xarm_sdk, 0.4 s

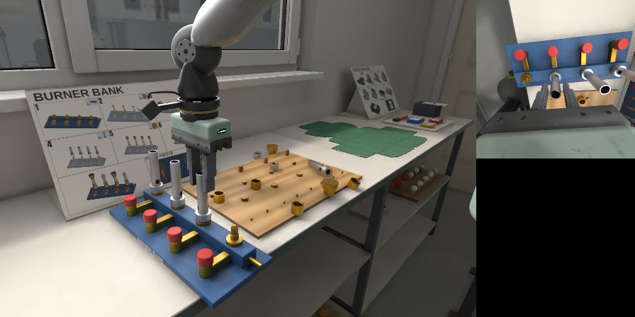R 537 -306 130, 0 0 -100, 39 -92 0, 29. Base. Camera 655 156 358, -35 -86 -36, -93 37 1
arm.set_servo_cartesian([537.3, -306.4, 129.9, 179.9, -0.1, 22.7])
arm.set_gripper_position(226)
base.move(0.0, 0.0, 0.0)

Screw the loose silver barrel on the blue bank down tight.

arm.set_servo_cartesian([537.4, -306.4, 129.9, 179.8, 0.0, 77.5])
